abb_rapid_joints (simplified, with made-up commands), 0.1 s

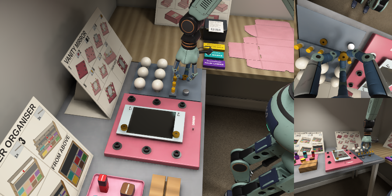R joints 17 29 116 4 28 -99, 402 -135 85, 0 -1 -100, 19 98 -1, 20, tips 0 -17 146, 16 9 146, -16 8 146. Torso joints 277. Base. Camera 407 822 841, 12 -72 -68, -99 -17 1
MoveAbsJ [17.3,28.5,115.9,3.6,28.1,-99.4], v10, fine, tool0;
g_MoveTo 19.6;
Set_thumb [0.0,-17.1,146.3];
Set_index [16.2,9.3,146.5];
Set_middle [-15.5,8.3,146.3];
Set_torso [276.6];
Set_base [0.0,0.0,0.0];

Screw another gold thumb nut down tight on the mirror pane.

MoveAbsJ [10.9,26.9,117.8,2.6,27.7,-114.7], v300, fine, tool0;
g_MoveTo 4.8;
Set_thumb [0.0,-8.5,142.1];
Set_index [4.2,2.6,140.3];
Set_middle [-4.2,1.9,140.3];
